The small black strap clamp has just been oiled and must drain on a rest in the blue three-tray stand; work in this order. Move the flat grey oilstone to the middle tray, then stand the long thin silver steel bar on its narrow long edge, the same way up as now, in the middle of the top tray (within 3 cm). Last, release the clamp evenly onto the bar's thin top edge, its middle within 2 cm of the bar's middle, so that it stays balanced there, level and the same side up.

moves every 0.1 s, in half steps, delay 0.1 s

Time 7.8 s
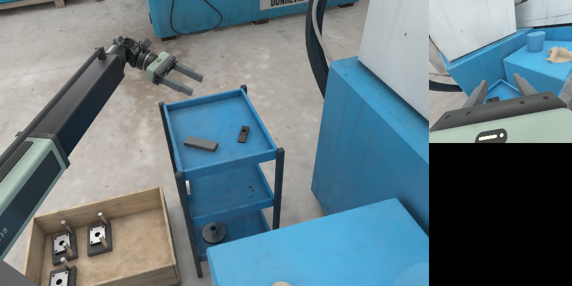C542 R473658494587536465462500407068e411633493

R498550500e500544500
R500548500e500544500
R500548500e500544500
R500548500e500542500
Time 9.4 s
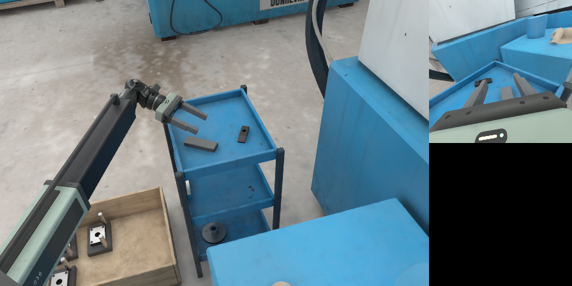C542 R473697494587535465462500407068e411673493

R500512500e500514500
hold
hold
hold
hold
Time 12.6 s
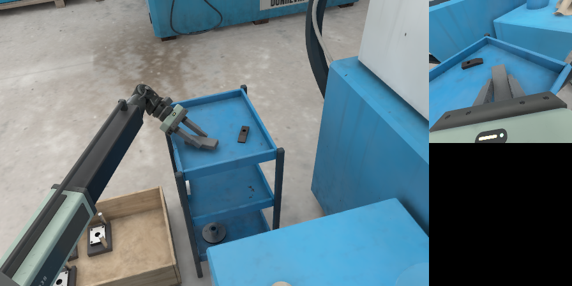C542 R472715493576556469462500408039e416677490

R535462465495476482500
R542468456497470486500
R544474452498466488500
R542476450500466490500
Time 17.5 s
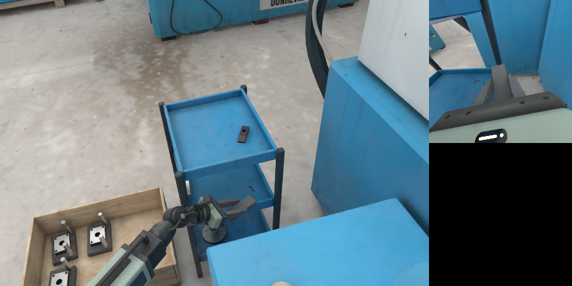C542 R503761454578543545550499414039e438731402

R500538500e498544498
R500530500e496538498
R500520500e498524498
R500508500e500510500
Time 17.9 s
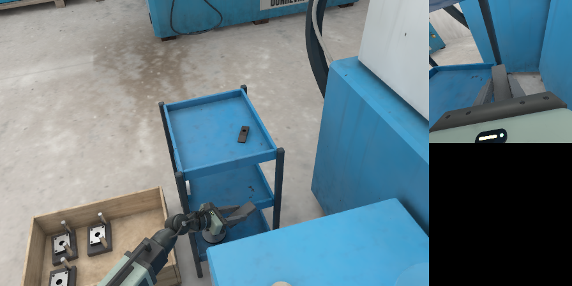C542 R503769454579542546550499414039e437740402

hold
hold
R497494516502490498500
R495490536502480498500
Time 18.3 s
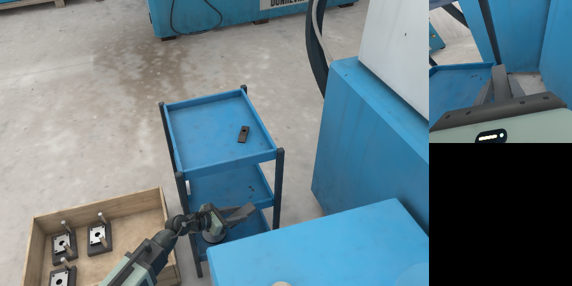C542 R503769454578541546551499414039e437742402

R492490550504474496500
R490488558504470496500
R490488556504470496500
R490490552502472496500
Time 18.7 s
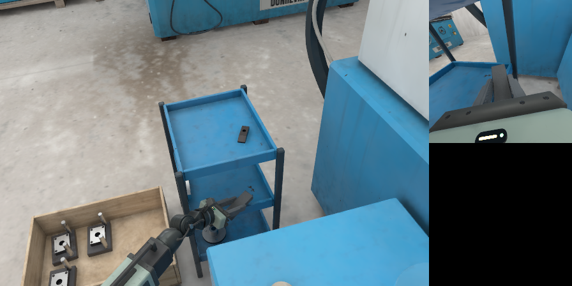C542 R502767466568538562567499426039e441742403

R488492548502474498500
R488494546502476498500
R488498544500476498500
R488500546500476500500
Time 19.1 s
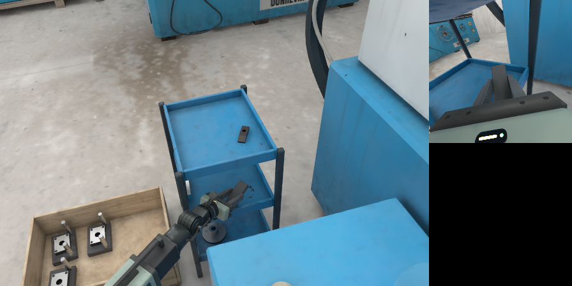C542 R499766476556537574580499440039e447742406

R486502545498476500500
R486506541496476500500
R485510539496476502500
R485516539494476504500
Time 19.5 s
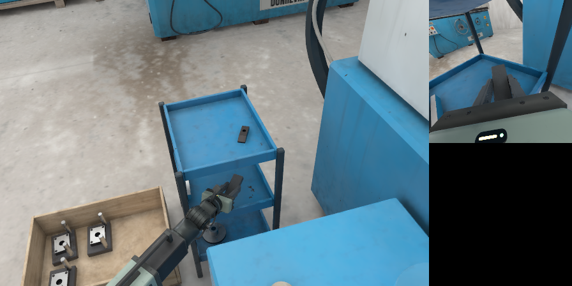C542 R496768486542539582589498455039e452742410

R484524541490474506500
R482532543486472507500
R481538537482474507500
R485542527480478507500
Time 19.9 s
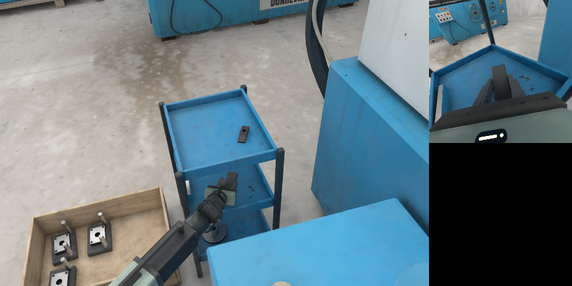C542 R493774495523547585597499474039e461742417

R491538514482486507500
R496532504484494505500
R498526500486498503500
R500518498490500502500
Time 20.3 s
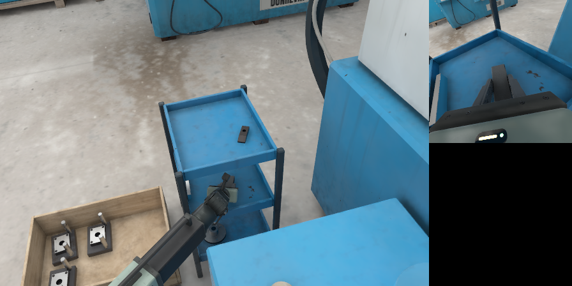C542 R491781497514559580599500483039e466742424

R500508498
R500502498498500500500
hold
R500502500
R500504500498500500520
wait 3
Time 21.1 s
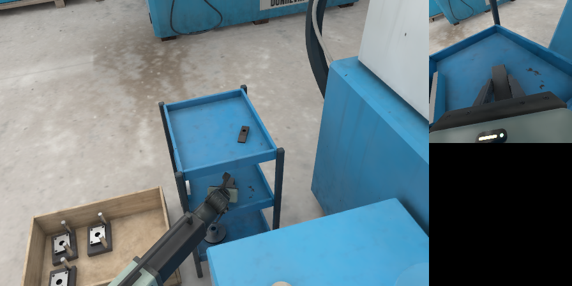C542 R491783497513561578599500483039e467742425

hold
hold
hold
hold
R500488502506500500500
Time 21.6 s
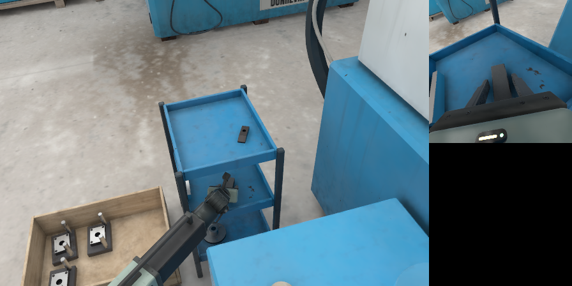C542 R491783497513562577599500483059e467742425

R498474504514498497500
R496468502516494495500
R492470502516490495500
R484472505514484497500
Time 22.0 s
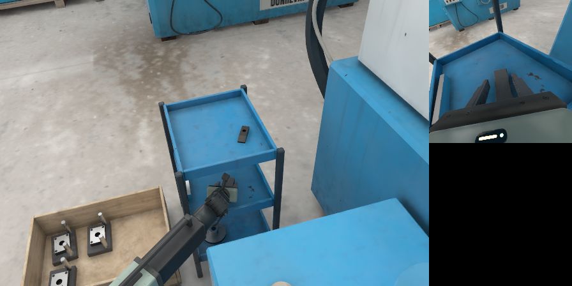C542 R490778498512554583599499486059e467742423

R478478505510478498500
R472486503506474496500
R466492503504472496500
R464496501502470498500
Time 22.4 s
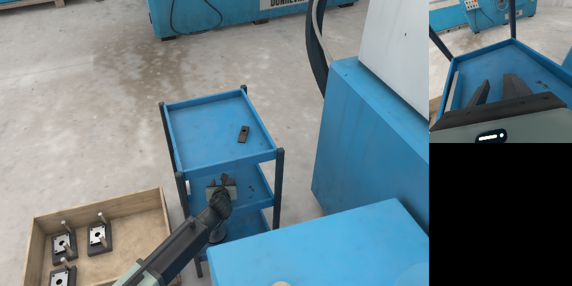C542 R485774498499549587600497503059e469742420

R464498499500468500500
R466502497500468498500
R468504495498468498500
R468506493496470500500
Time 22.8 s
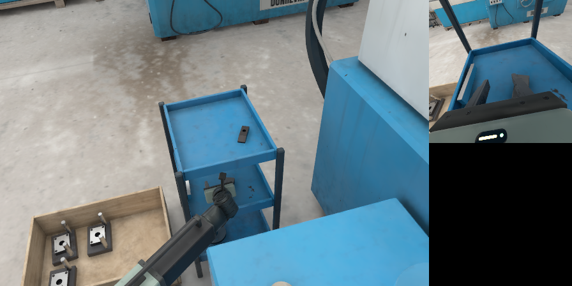C542 R477774498479549585596495526059e474742422

R470508491496470500500
R472510489496468498500
R471510487496468498500
R471510485494468500500
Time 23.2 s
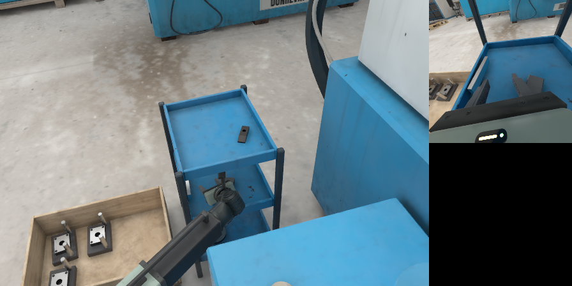C542 R470776496461551576588495548059e480742425

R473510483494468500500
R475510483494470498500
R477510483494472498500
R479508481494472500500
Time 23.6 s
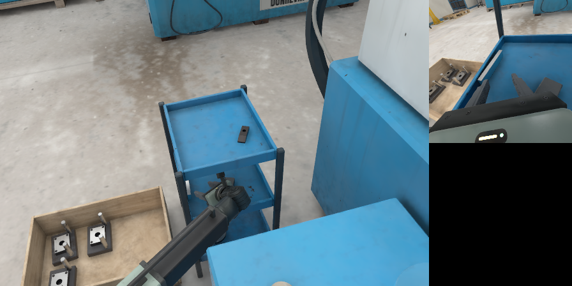C542 R464778492445555563574497567059e485742430

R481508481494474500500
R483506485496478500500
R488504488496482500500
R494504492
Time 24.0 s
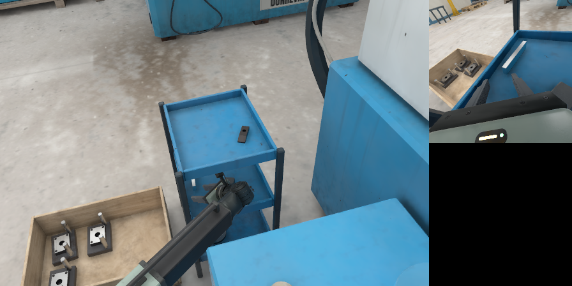C542 R461780488435557550561499579059e488742435

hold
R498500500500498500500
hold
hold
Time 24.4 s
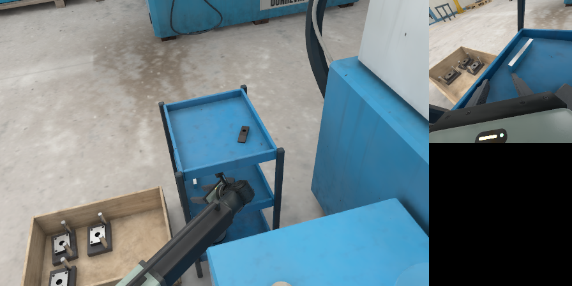C542 R460780488433557548558500581059e489742436

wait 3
R500482504506502508491
R496464510511504514500
R491458526513512516500
R488458544513520516500
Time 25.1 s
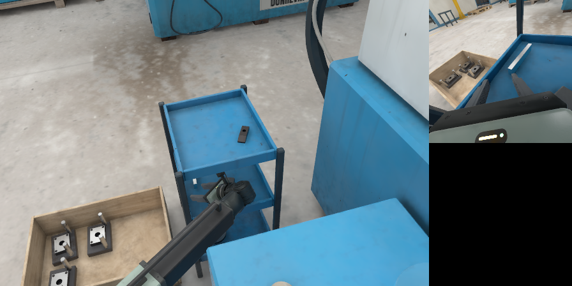C542 R460776489431552551559500580059e490742436

R484462561512528512500
R483470571510532510500
R483474573508536508500
R483478571508536506500
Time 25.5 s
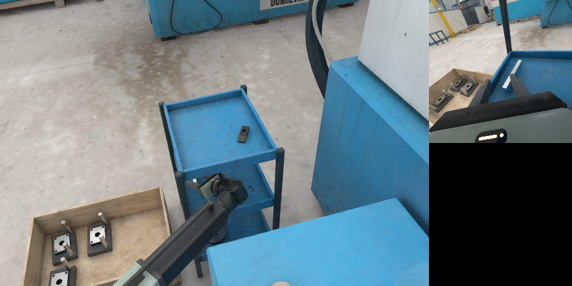C542 R456769501438541567574500568050e482742436

R486484559506530504500
R490488542504522502500
R495492522504514502500
R498496508
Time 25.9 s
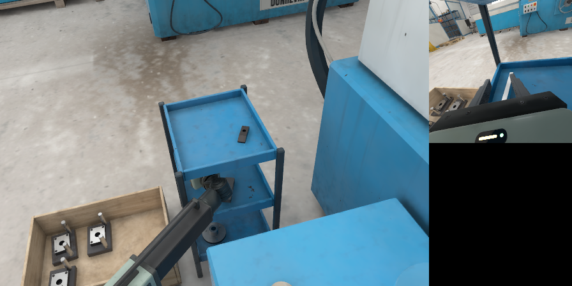C542 R453766514453536581586500550050e471742439

hold
R500500500500500500500
hold
R500510500e500510500
R500522500e500522500
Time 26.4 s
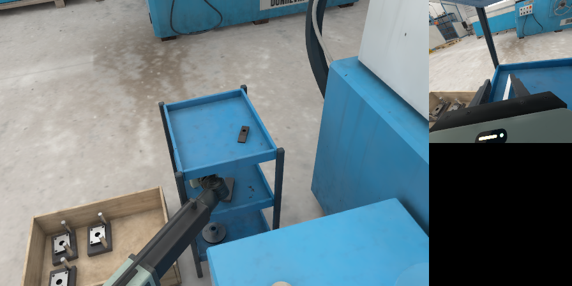C542 R453765515455535582588500548050e469742439

R500528500e500528500
R500520500e500522500
R500508500
hold
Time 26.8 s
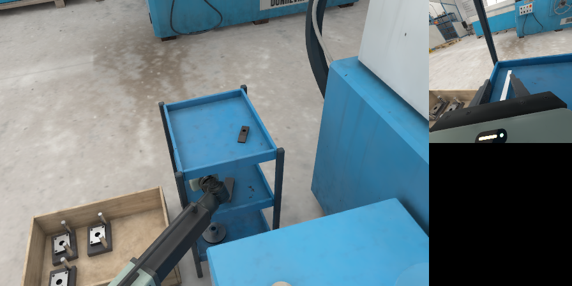C542 R453770515455535582588500548050e469747439

hold
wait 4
R500516500494502496500
R502534500486504493500
R500540500484504491500
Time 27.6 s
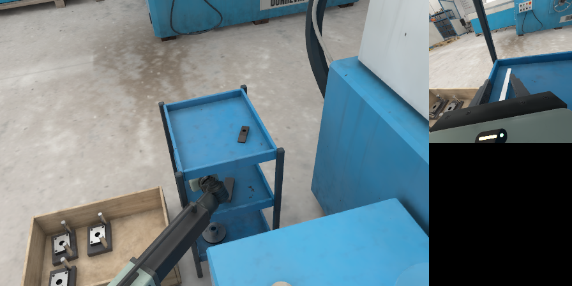C542 R453773515456539581588500548050e469747440

R500542500484502491500
R500536500484500491500
R500530500488500494500
R500518498492500496500
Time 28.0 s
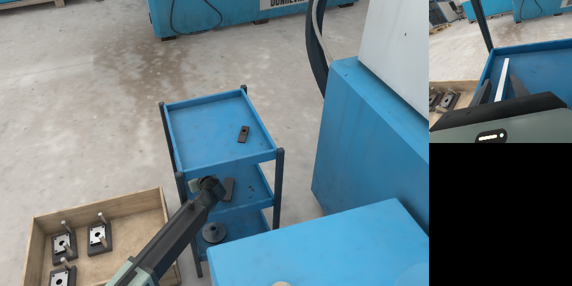C542 R453781515460551576589500546050e467747442

hold
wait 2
R500500500500500500460
R500500500500500500460
R500500500500500500460
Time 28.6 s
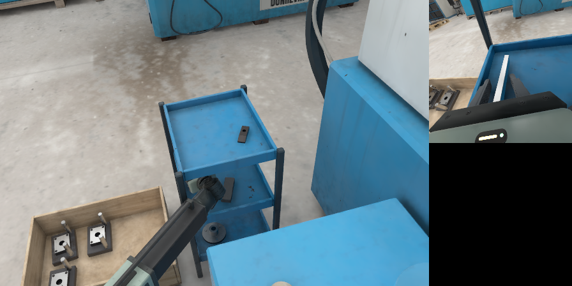C542 R453782515461553575589500546050e466747443

hold
R500500500500500500470
hold
hold
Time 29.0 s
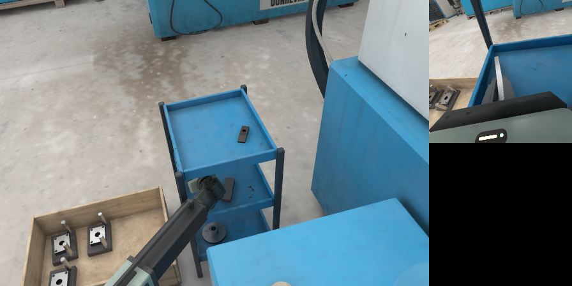C542 R453782515460553575589500547014e466747443

hold
hold
hold
R500494502504500502500
R500484502508500504500
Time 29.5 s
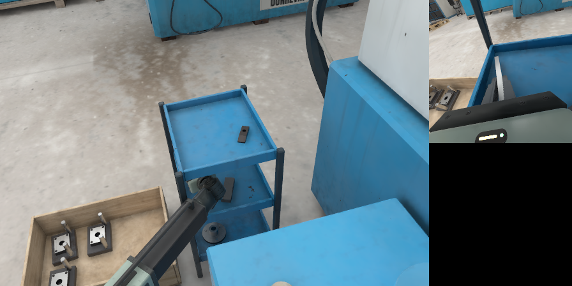C542 R453782515460553575589500547014e466747443

R500470502512502506500
R504458502516508509500
R512452500518512511500
R518456497517516513500
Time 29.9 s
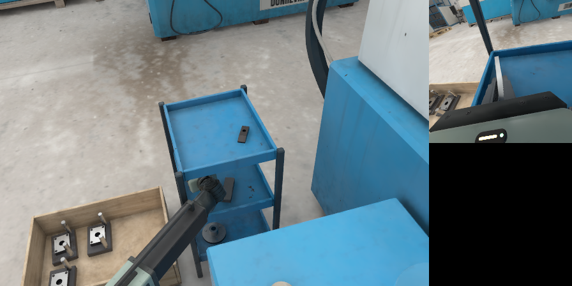C542 R454777515461545580590500544014e466747441

R524462495514518511500
R528468493512520510500
R530474487508522508500
R529478481506522508500
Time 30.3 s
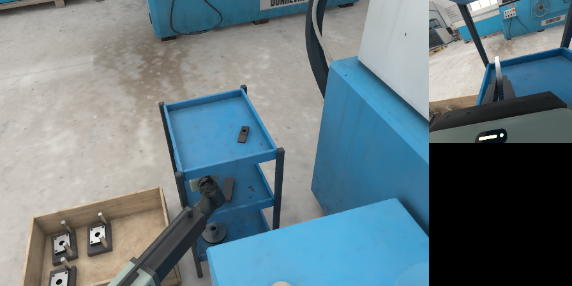C542 R459769514469534589595504532014e465747434

R529482479506520506500
R531488475504520504500
R533492471502522502500
R535494469502524500500
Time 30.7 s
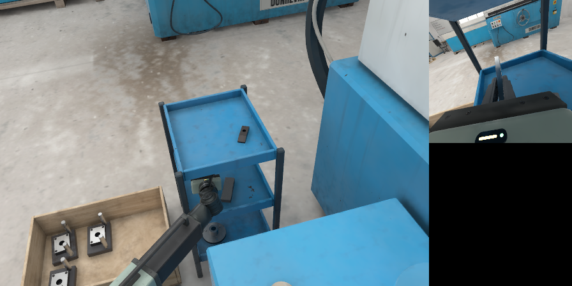C542 R466767510483530594599507516014e463747426

R539496467500526498500
R541500464500526498500
R544500458498528498500
R550500452498534498500
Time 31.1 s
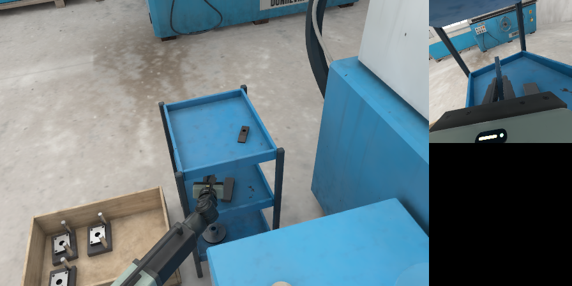C542 R474767502502530595600507496014e458747418

R552500448498536498500
R552500446498536496500
R550498446500536496500
R546496444500538498500
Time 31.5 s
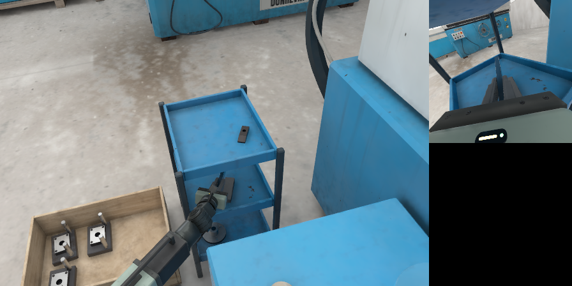C542 R485768491527531591595505470014e453747410

R540494446500534498500
R534494453500530496500
R530494457500526498500
R526494459500526498500
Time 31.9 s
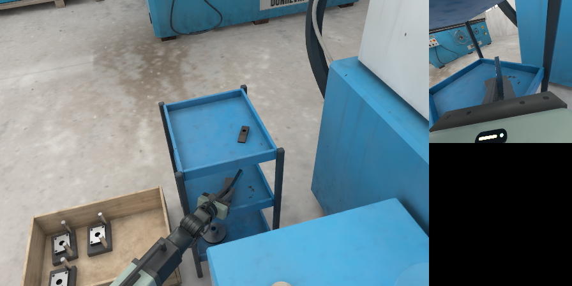C542 R495767480550531581584503446014e447747405

R524498457500526500500
R524498455500526500500
R528500451500528500500
R530502443498532500500
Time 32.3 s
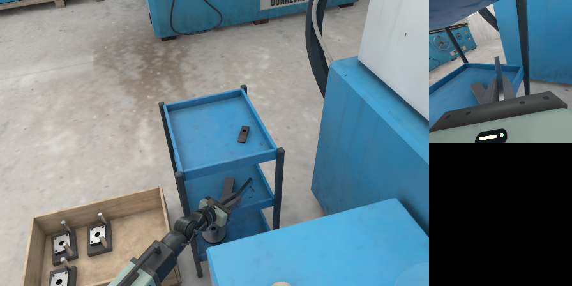C542 R501767470565531569572503431014e443747403

R528502443498532500500
R524500451498528500500
R517498467500520500500
R507498486500510500500
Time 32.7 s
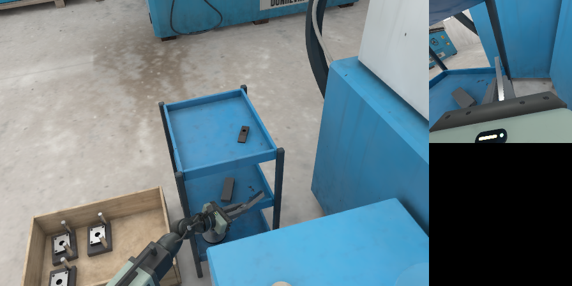C542 R507769459579533552555503416014e440747403

hold
hold
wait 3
R500494500502500498500
hold
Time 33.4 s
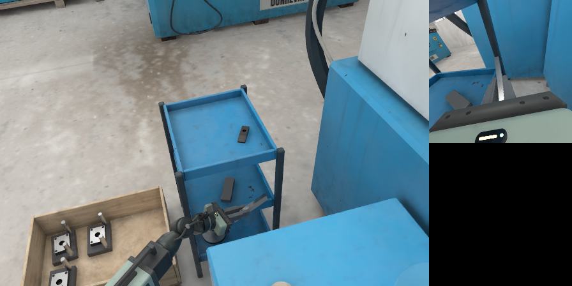C542 R508769457581533549551503414014e440747403

hold
R500496498500500498500
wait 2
R500492500
R498484500e498488500
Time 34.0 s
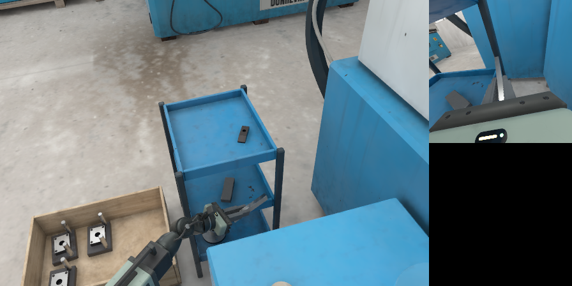C542 R508768457581533549551503414014e440747403

R498474500e498476500
R500464500e500466500
R500456500e500462500
R500448500e498458498
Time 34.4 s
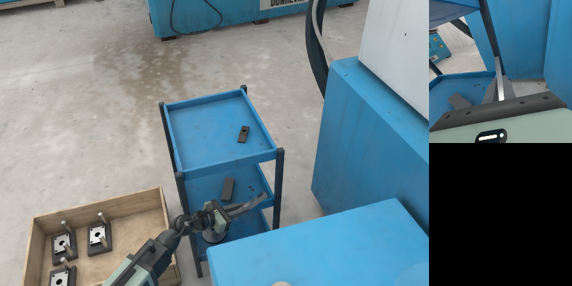C542 R508764457581532549551503414014e440742403

R500442500e498456498
R500440500e498456498
R500444500e498458498
R500448500e498458498
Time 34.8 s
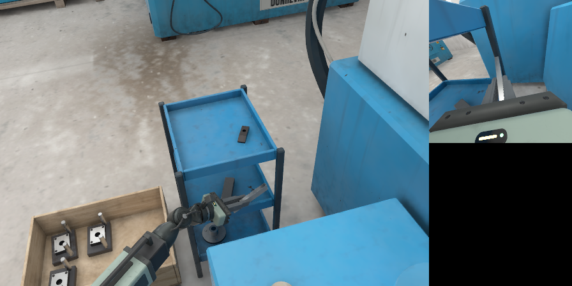C542 R508753457581531549551503414014e440732403

R498448498e498456498
R498448498e498458498
R500448500e500458500
R500448500e500458500
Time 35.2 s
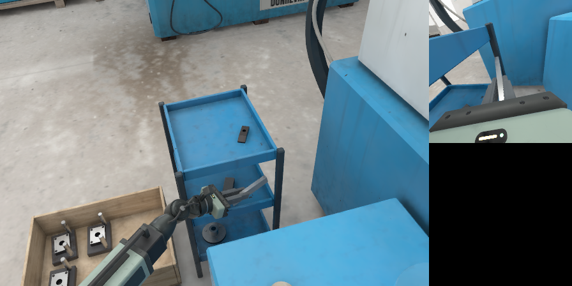C542 R508743457581531549551503414014e439722403

R500448500e500458500
R500448500e500458500
R500448500e500456500
R500450498e500456498
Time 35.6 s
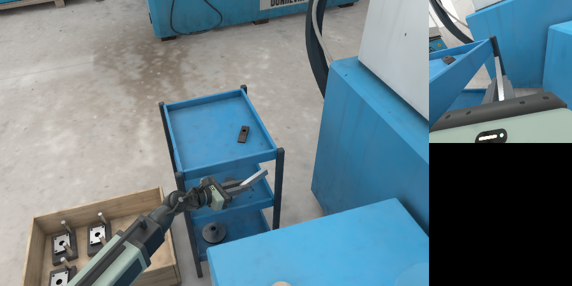C542 R508733457581531549551503414014e439712403

R500446498e498456498
R500448500e498458500
R498450500e498458500
R498450500e498458500
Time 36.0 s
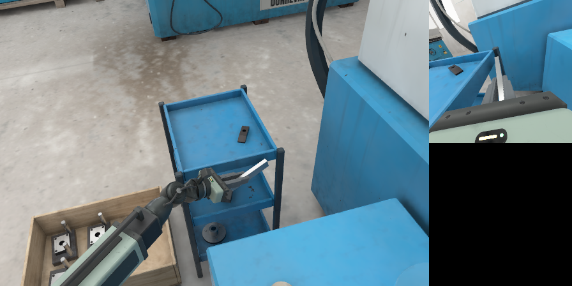C542 R508723457581531549551503414014e440702403

R500448500e498458500
R500448500e500458500
R500446500e500456498
R500450500e500456498
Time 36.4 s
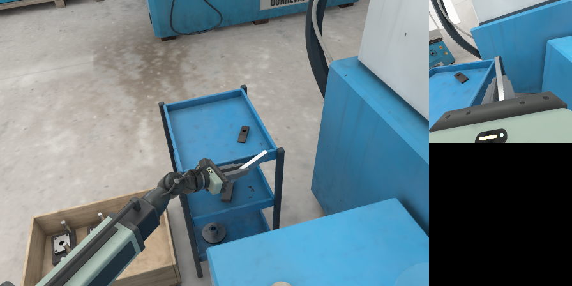C542 R508713457581531549551503414014e439692403

R500456500e500456500
R500466498e500462500
R500476498e500476500
R498486500e500490500
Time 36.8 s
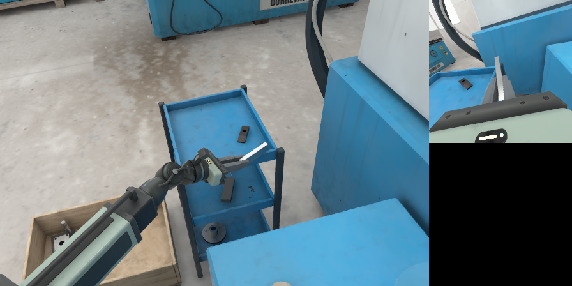C542 R508705457581532549551503414014e440683403

hold
R500496500
hold
hold
R498496504502500498500
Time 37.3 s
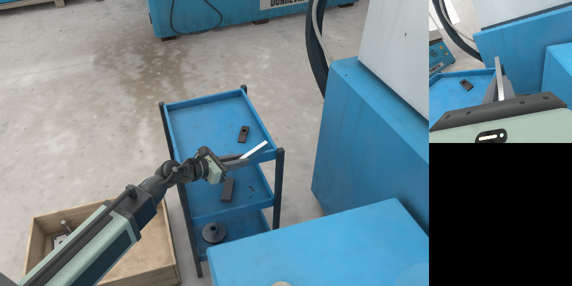C542 R508704457581533549551503414014e440682403

R495490526504502496500
R494484550506504496500
R490482566508506496500
R485482573508506496500
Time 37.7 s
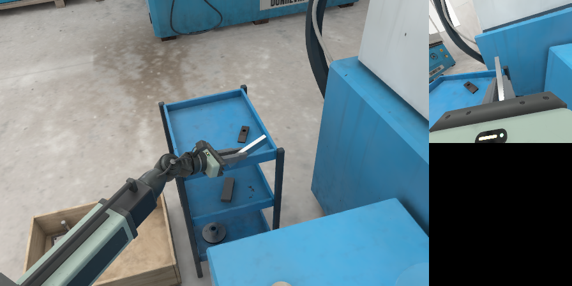C542 R507702464583530548549504413014e439682409

R479486571508506496500
R474488563506504498500
R468492559504504498500
R464496555502504500500
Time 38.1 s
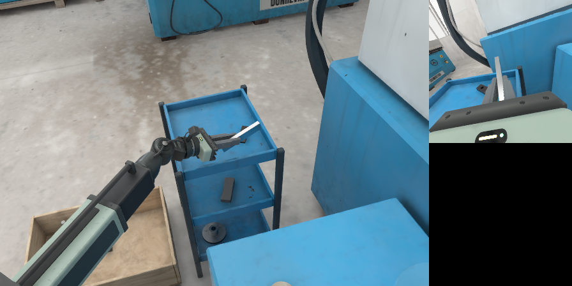C542 R502700479585527545545507411014e435682425

R462502555500504500500
R460504554498504500500
R460508552498504502500
R460510554496504504500
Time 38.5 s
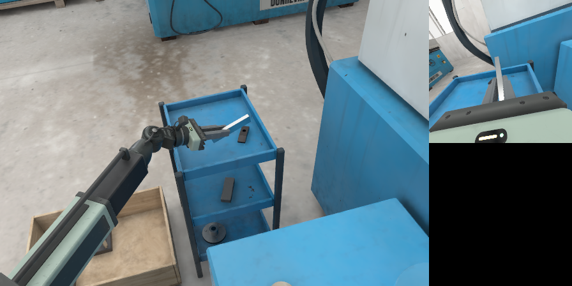C542 R493701491586529541541507409014e428682439

R460514556494504504500
R458520560492504506500
R456532564488504510500
R456542566487504515500
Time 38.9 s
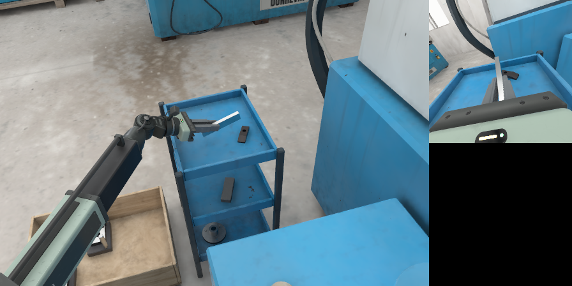C542 R484706504586536536537504407014e421682453

R470542545489504516500
R483538523491502516500
R492528506494500512500
R496518500496500508500
